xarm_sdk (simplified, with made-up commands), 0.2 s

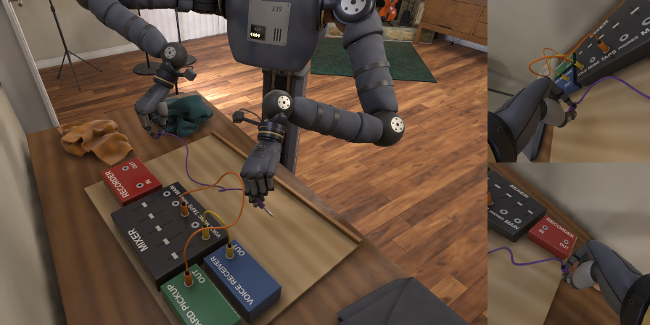R 425 -214 110, 5 9 -99, 90 -43 1, 2, tips 13 34 124, 16 58 126, 7 45 63, -10 43 57, -22 42 51. L 543 143 92, 19 21 -96, -97 15 -16, 3, tips 14 -33 124, 16 -57 125, 7 -45 63, -10 -43 57, -22 -41 51. Base. Camera 1064 330 639, -72 -31 -62, -40 92 0
right.set_servo_cartesian([425.2, -213.8, 110.5, 179.5, -5.8, 64.3])
right.set_gripper_position(19)
right.move_thumb(12.7, 34.3, 124.2)
right.move_index(15.7, 57.8, 126.0)
right.move_middle(6.8, 45.2, 63.3)
right.move_ring(-10.4, 43.1, 56.6)
right.move_little(-21.9, 41.7, 51.3)
left.set_servo_cartesian([543.5, 143.2, 92.5, -170.3, 13.6, -96.5])
left.set_gripper_position(27)
left.move_thumb(14.1, -33.0, 124.5)
left.move_index(15.9, -57.0, 125.4)
left.move_middle(6.6, -45.1, 63.1)
left.move_ring(-10.0, -42.7, 56.5)
left.move_little(-21.8, -41.4, 51.0)
base.move(0.0, 0.0, 0.0)

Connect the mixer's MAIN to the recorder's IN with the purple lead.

right.set_servo_cartesian([432.6, -223.7, 117.3, 179.8, -11.5, 64.8])
right.set_gripper_position(0)
right.move_thumb(14.3, 44.3, 121.3)
right.move_index(17.0, 48.4, 122.9)
right.move_middle(6.7, 45.1, 63.3)
right.move_ring(-10.5, 42.8, 56.1)
right.move_little(-21.4, 41.2, 50.8)
left.set_servo_cartesian([541.4, 108.1, 106.0, -169.1, 5.1, -93.3])
left.set_gripper_position(0)
left.move_thumb(15.4, -41.5, 121.9)
left.move_index(16.8, -49.2, 122.7)
left.move_middle(6.5, -44.6, 63.2)
left.move_ring(-10.6, -42.8, 56.5)
left.move_little(-21.2, -40.8, 51.0)
